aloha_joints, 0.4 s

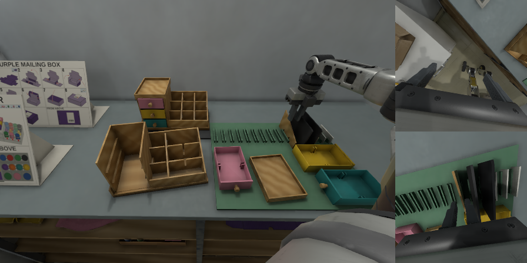R joints 75 77 -82 53 92 -83 5, 383 -647 952, 0 0 -100, -50 -87 0, 19. L joints 105 67 -80 102 102 -112 38, 401 339 1158, 0 0 -100, 0 -100 0, 110. Torso joints 461. Base. Head -30 41. Camera 113 -42 1342, 65 -37 -66, -49 -87 0
[1.836, 1.163, -1.392, 1.779, 1.773, -1.959, 0.667, 1.00, 1.315, 1.350, -1.435, 0.918, 1.598, -1.448, 0.081, 0.17, 0.461, 0.000, 0.000, 0.000, -0.517, 0.718]

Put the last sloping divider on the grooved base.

[1.836, 1.163, -1.392, 1.779, 1.773, -1.959, 0.666, 1.00, 1.261, 1.332, -1.443, 0.900, 1.616, -1.392, 0.079, 0.17, 0.461, 0.000, 0.000, 0.000, -0.517, 0.718]
